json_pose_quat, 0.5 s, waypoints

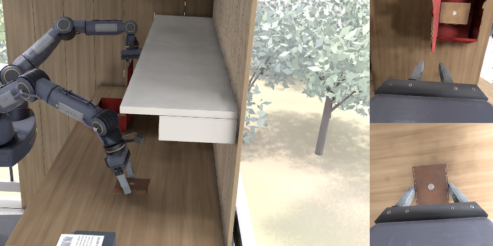R 592 -610 59, 34 -6 -94, -17 -99 0, 87. L 628 252 176, 9 -25 -96, -98 13 -12, 40. Base. Camera 572 -1973 836, 13 92 -38, 99 -12 5
{"right": {"position": [0.592, -0.610, 0.059], "rotation": [0.015, 0.981, -0.082, 0.174], "gripper": 0.087}, "left": {"position": [0.628, 0.252, 0.176], "rotation": [0.051, 0.646, -0.751, 0.125], "gripper": 0.040}, "base": [0.000, 0.000, 0.000]}

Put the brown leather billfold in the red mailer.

{"right": {"position": [0.553, -0.425, 0.085], "rotation": [0.013, 0.982, -0.077, 0.173], "gripper": 0.083}}
